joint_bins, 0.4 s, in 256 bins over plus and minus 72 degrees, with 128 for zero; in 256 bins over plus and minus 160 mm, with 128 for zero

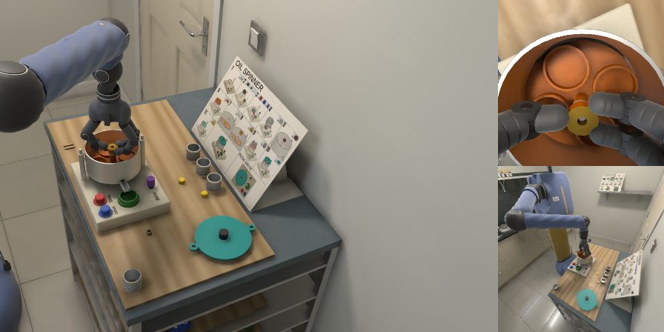R joints 85 33 -101 107 -79 -8 169, 693 -121 136, -1 0 -100, 99 -10 -1, 17, tips 0 -22 157, 15 16 159, -15 19 160. Torso joints 895. Base. Camera 807 -1326 1141, 17 74 -65, 98 -14 11

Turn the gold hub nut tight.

132 127 123 128 131 130 101 38 128 117 133 128 137 131 128 139 132 127 128 128 128
